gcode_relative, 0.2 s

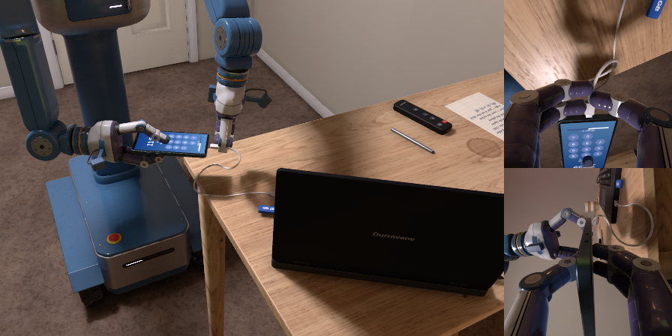R 607 10 99, 45 90 -1, 0 -1 -100, 3, tips 0 -9 145, 12 11 145, -12 11 145. L 658 123 89, 7 -17 -98, 89 -44 14, 0, tips 0 10 130, 12 -3 132, -12 -9 132. Camera 1412 -195 705, -69 35 -63, 44 90 3

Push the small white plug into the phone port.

T1 G91 G1 X0.0 Y0.0 Z0.0 A0.0 B0.0 C0.0 S0.0
T2 G91 G1 X-1.1 Y-0.6 Z0.7
